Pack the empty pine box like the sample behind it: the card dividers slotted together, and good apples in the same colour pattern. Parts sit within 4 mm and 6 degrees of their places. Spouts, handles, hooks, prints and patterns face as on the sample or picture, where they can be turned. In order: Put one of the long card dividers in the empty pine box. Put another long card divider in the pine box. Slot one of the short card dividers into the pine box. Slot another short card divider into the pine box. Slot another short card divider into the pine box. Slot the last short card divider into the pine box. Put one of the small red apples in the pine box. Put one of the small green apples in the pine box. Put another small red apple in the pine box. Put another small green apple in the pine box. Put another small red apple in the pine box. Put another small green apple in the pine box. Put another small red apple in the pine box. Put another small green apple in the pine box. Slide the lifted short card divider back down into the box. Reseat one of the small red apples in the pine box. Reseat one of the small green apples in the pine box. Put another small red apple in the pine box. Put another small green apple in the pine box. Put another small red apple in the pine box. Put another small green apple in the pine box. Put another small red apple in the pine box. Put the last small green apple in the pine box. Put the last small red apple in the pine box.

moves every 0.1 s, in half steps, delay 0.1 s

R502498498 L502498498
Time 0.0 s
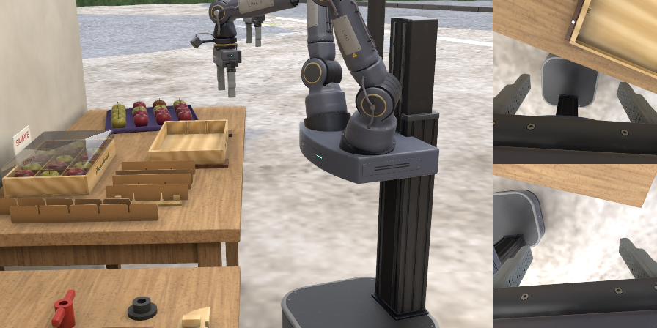C517 R505568850500600500472500596110e560503795 L482584699500600500473500596110e552508669

B502502502
B507508509
B515516518
R501496492 B523525527
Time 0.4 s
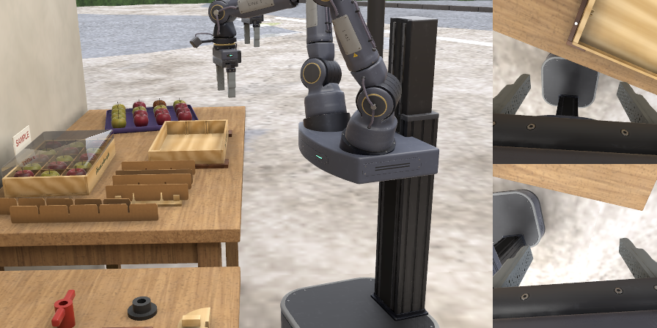C517 R503568849500600500472500596110e558503793 L482584697500600500472501596110e552508667

B529533535
B535540543
B539545548
B543550553
